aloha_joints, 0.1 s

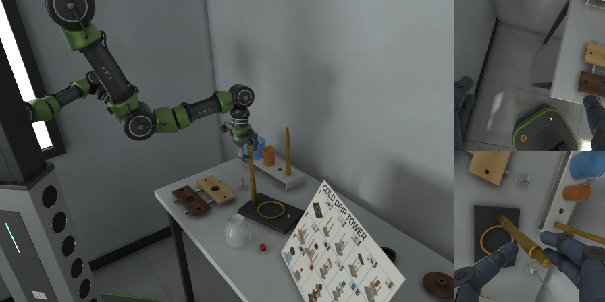R joints 57 10 87 -10 -108 -44, 358 -603 977, 42 -11 -90, 87 -23 43, 27, tips 0 -22 145, 12 21 147, -12 22 147. L joints -20 10 85 49 -87 67, 523 -57 998, 28 -29 -91, -59 -80 7, 126, tips 0 75 145, 12 -74 147, -12 -74 147. Torso joints 825. Base. Camera -876 -884 1690, 84 25 -48, 23 -97 -10
[-0.354, 0.178, 1.483, 0.847, -1.527, 1.170, 1.00, 0.000, 0.075, 0.145, 0.012, -0.074, 0.147, -0.012, -0.074, 0.147, 0.990, 0.174, 1.524, -0.174, -1.885, -0.770, 0.21, 0.000, -0.022, 0.145, 0.012, 0.021, 0.147, -0.012, 0.022, 0.147, 0.825, 0.000, 0.000, 0.000]

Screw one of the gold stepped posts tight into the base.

[-0.354, 0.178, 1.483, 0.847, -1.527, 1.170, 1.00, 0.000, 0.075, 0.145, 0.012, -0.074, 0.147, -0.012, -0.074, 0.147, 1.009, 0.221, 1.462, -0.257, -1.733, -1.378, 0.22, 0.000, -0.022, 0.145, 0.012, 0.021, 0.147, -0.012, 0.022, 0.147, 0.825, 0.000, 0.000, 0.000]
